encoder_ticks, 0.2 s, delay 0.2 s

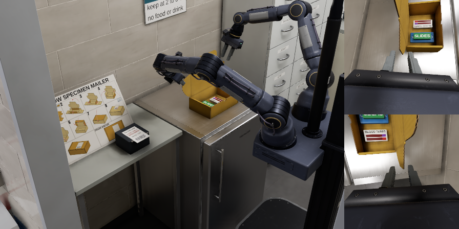R joints -7 34 -4 75 -4 60 -86, 594 -172 221, 21 25 -95, 98 -4 21, 30. L joints 21 45 24 65 7 67 -106, 613 179 200, 12 -68 -73, -98 4 -21, 29. Torso joints 550. Base. Camera -598 1487 1122, 59 -61 -53, -73 -69 -2
1969,2436,2002,2896,1999,2726,1071,30,2290,2561,2317,2783,2132,2813,842,29,550,0,0,2048

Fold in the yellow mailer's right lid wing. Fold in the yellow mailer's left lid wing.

1971,2462,2002,2902,1999,2694,1077,30,2276,2583,2314,2790,2128,2782,845,29,550,0,0,2048
